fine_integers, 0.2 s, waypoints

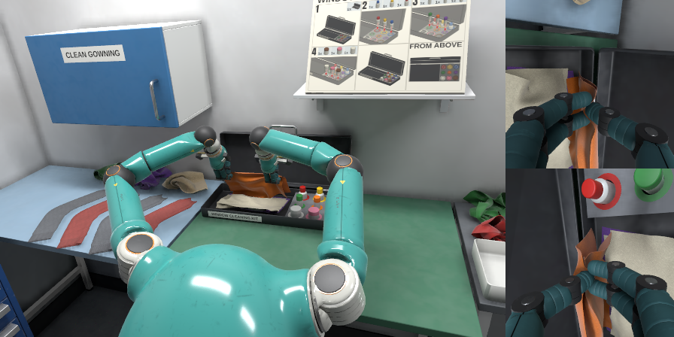R 666 53 117, 55 0 -84, -84 1 -55, 0, tips 0 -4 142, 12 6 144, -12 5 144. L 669 241 115, 55 -1 -83, 83 -1 55, 0, tips 0 4 142, 12 -6 144, -12 -6 145. Base. Camera -465 -302 698, 85 33 -42, 33 -94 -8
66593,5292,11663,-18828,18980,-5593,0,0,-400,14189,1151,616,14414,-1151,531,14425,66896,24116,11451,18943,18737,5589,0,0,425,14226,1152,-604,14445,-1151,-584,14506,0,0,0

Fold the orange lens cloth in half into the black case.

66377,5232,11362,-18836,18981,-5588,63,0,841,13495,1152,-470,13908,-1151,-472,13915,66747,24124,11146,18957,18741,5580,68,0,-893,13525,1152,461,13943,-1152,715,13888,0,0,2
